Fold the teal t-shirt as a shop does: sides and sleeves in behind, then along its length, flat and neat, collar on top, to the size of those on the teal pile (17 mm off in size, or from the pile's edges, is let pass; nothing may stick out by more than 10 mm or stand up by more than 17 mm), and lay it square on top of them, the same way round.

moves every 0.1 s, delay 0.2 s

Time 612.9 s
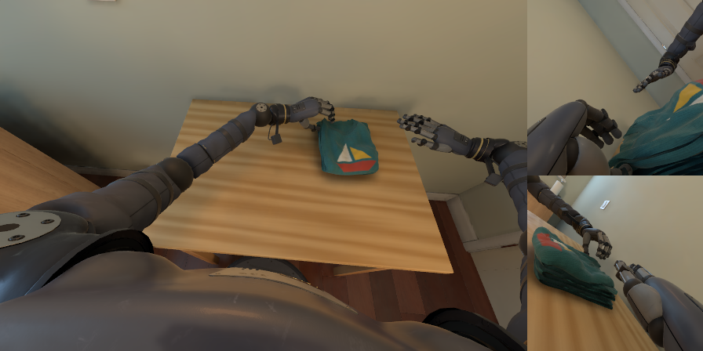C560 R615626349451581532432441544028t555604574i527643597m504650606r482645598l460623585e617580263 L547620370572568510433573489032t515477624i521430625m504430625r488430622l472428609e439604310

L499503500499500506500t500497500i500504500m500505500r499505500l500505500
L499502500499500506500t500497500i500504500m500505500r499505500l501505500
L500502500499500506500t500497500i500504500m500505500r500505500l501506500
L500502500499500506500t500497500i500504500m500505500r500505500l500505500
L500502500499500506500t500496500i500504500m500505500r500505500l500505500
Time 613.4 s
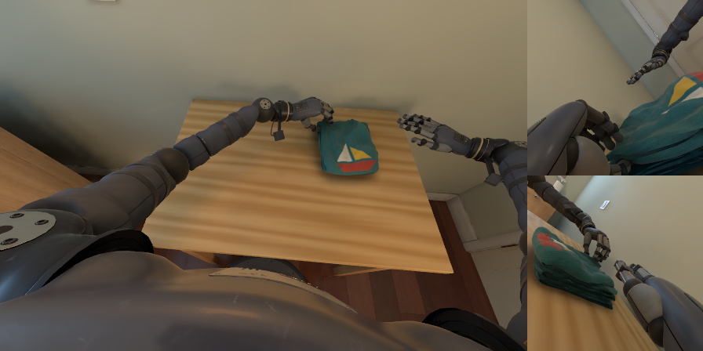C560 R615626349451581532432441544028t555604574i527643597m504650606r482645598l460623585e617580263 L546622370564576508425565488021t515473624i521436625m504438625r487437622l472435609e438599314

L500502500500500506500t500496500i500504500m500505500r500505500l500505500
L499501499t500496500i500504500m500505500r500505500l500505500
L498501499t500496500i500505500m500505500r500505500l500505500
L497501500t500496500i500505500m500506500r500505500l500505500
L498501500t500495500i500505500m500506499r500505500l500506500
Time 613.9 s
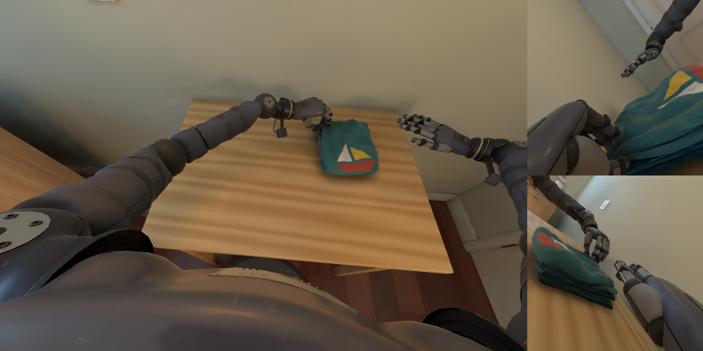C560 R614626349451581532432441544028t555604574i527643597m504650606r482645598l460623585e617580263 L546623370557582508419558487009t515468624i521442625m504446626r487445622l472444609e437595317

Lt499495500i500506500m500506499r500505500
Lt499493500i500506499
Lt499497499i500508498
Lt501480493i499511496m501508496
Lt503464485i498519492m502512494
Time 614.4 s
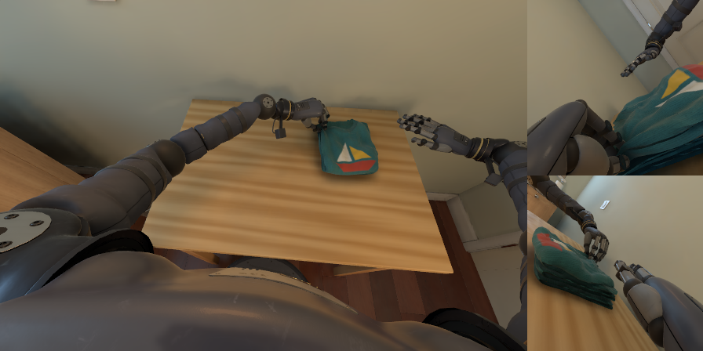C560 R615626349451581532432441544028t555604574i527643597m504650606r482645598l460623585e617580263 L545624370557582508419558487003t515467626i521448626m503450627r487452622l472451609e436595317

Lt506454475i497525487m502515491
hold
hold
hold
hold
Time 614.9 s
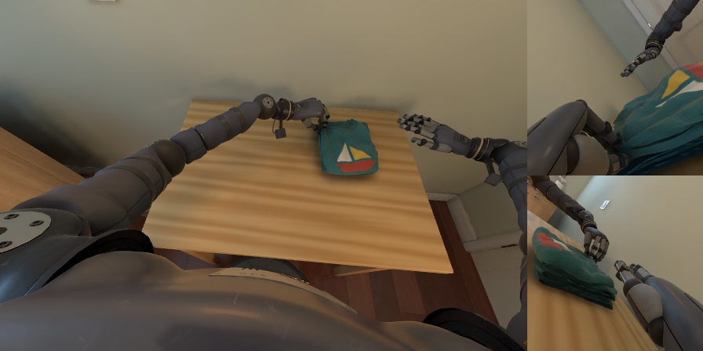C560 R615626349451581532432441544028t555604574i527643597m504650606r482645598l460623585e617580263 L545624370557582508419558487001t516465625i521448626m504450627r487453622l472451609e436595317

hold
L500499500
L500499501
L500498501
L500498502
L499498502
L500498502
L500498502
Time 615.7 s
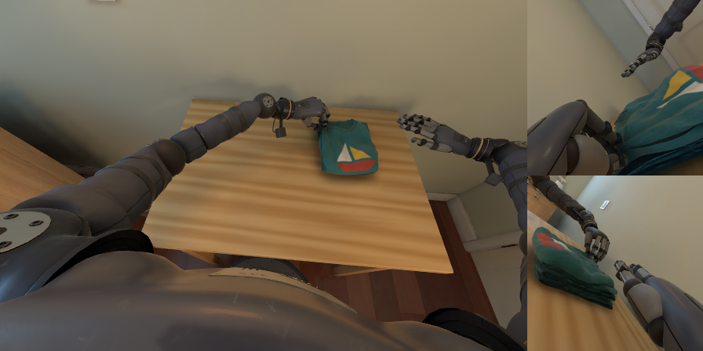C560 R615626349451581532432441544028t555604574i527643597m504650606r482645598l460623585e617580263 L545623371557582508419558487001t516465625i521448626m504450627r487453622l472451609e436595317

L500499502
L500500503
L500500503
L500500503
L500500503
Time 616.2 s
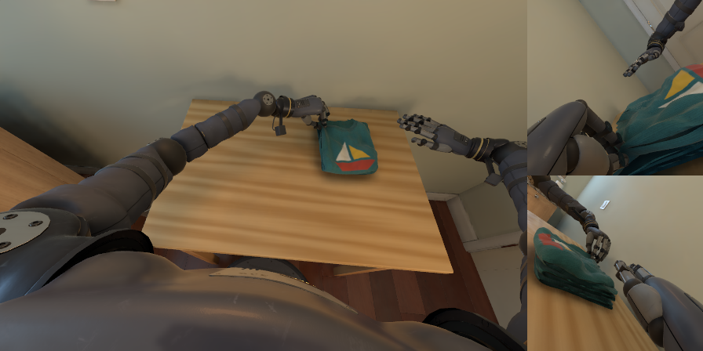C560 R615626349451581532432441544028t555604574i527643597m504650606r482645598l460623585e617580263 L545622372557582508419558487001t516465625i521448626m504450627r487453622l472451609e437594318

L500500503
hold
L500499502
L500499502
hold
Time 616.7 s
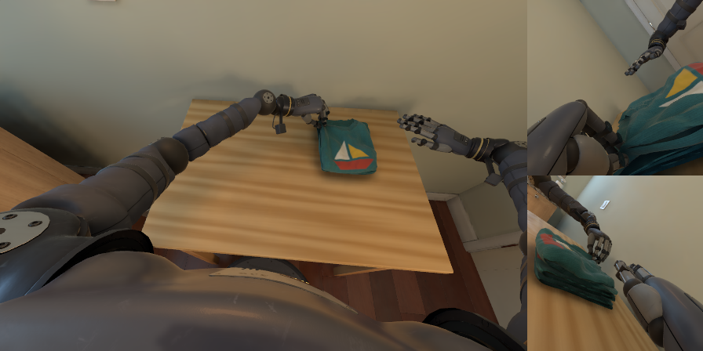C560 R615626349451581532432441544028t555604574i527643597m504650606r482645598l460623585e617580263 L545622373557582508419558487001t516465625i521448626m504450627r487453622l472451609e438594318

hold
L499500500
L499501500t505458478i498524488m501514492
L499501500500499498500t503473488i499510495m500504495r500492501l499494501
L499502500500499497500t500499497i500493499m500490498r499479502l499483501
L500501500500500496500t499514500i500483499m500478501r500481500l500476500
L501500501501500496500t499517500i500483499m501483499r501489499l501483499
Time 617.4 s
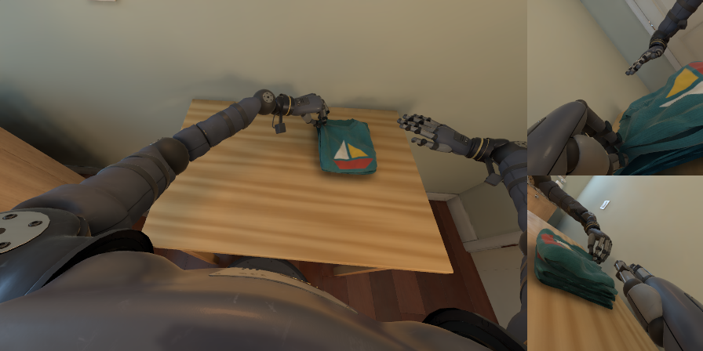C560 R615626349451581532432441544028t555604574i527643597m504650606r482645598l460623585e617580263 L545622374558581508420559487001t515464625i521447626m504449627r487451622l472449610e438595318

L501500500501500496500t500514501i500487500m500489499r501493499
L502500500501500496500t500505500i500496500m500497499l501498499
L502498500501500496500t501500500
L501498500500500496500t500499500m500501500
Rm500499500 L501498500500500496500m500501500
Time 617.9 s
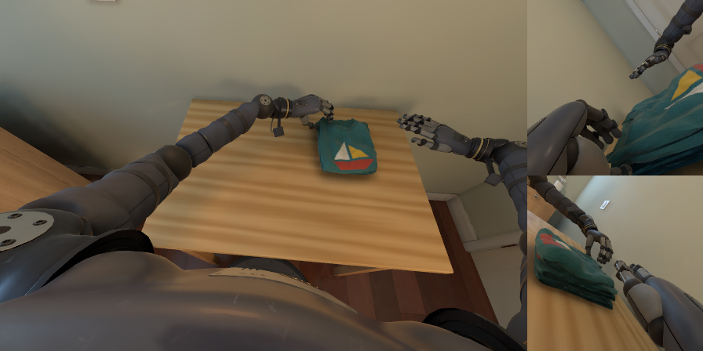C560 R615626349451581532432441544028t555604574i527643597m504650606r482645598l460623585e617580263 L546623374564576509425565487036t515479624i521428625m504428625r488429622l472427609e440598315

Rm500503496 L501498500501500496500
L501498500501500496500
L501498500500500496500
L500498500500500496500
L499498500501500497500
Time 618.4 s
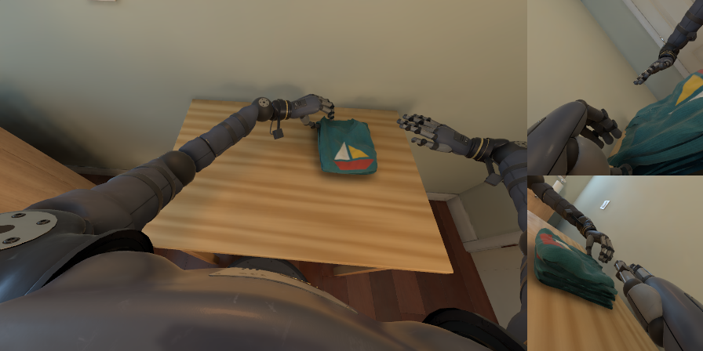C560 R615626349451581532432441544028t555604574i527643597m505649607r482645598l460623585e617580263 L547621374569571510430570488035t515478624i521428625m504429625r488429622l472426609e442601313

L498499500501500498500
L498500500e497499501
L496500500
L495500500
L495500500
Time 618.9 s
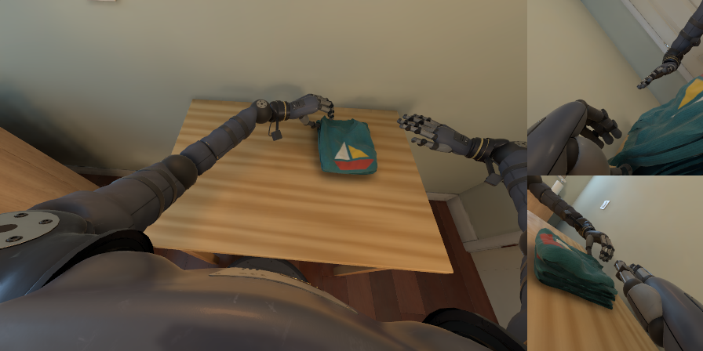C560 R615626349451581532432441544028t555604574i527643597m504650606r482645598l460623585e617580263 L546621374573568510433573489035t515478624i521428625m504429625r488429622l472426609e442602312

L495500500
L494500500
L494500500
L494499500
L493500500
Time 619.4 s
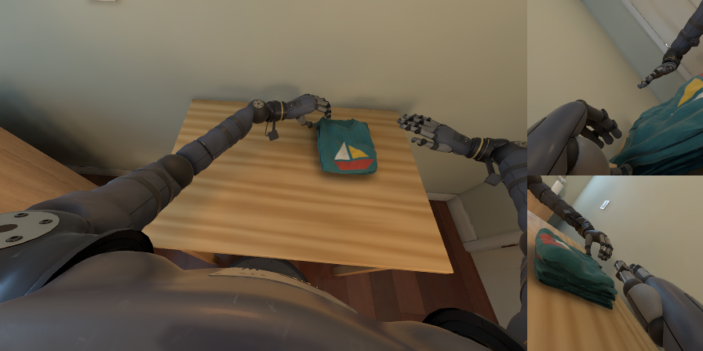C560 R614626349451581532432441544028t555604574i527643597m504650606r482645598l460623585e617580263 L544621374573568511433573489034t515478624i521428625m504429625r488429622l472426609e439602311

L493500500
L493499500500500501500
L494497499499499503500
L493494497498497506500
L493489495497496507500
